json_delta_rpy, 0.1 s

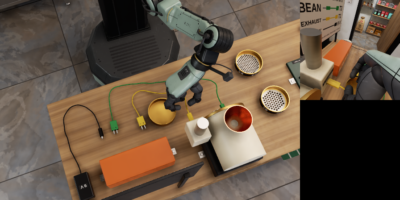R 702 33 140, 34 1 -94, 3 -100 0, 10, tips 22 35 129, 23 78 131, 8 52 89, -13 48 79. Base. Camera 1010 -159 1187, -33 8 -94, 30 95 -2

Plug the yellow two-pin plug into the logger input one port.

{"arm": {"position": {"x": -10.2, "y": -15.5, "z": -6.2}, "rotation": {"roll": 0.0, "pitch": 0.0, "yaw": 0.5}}}
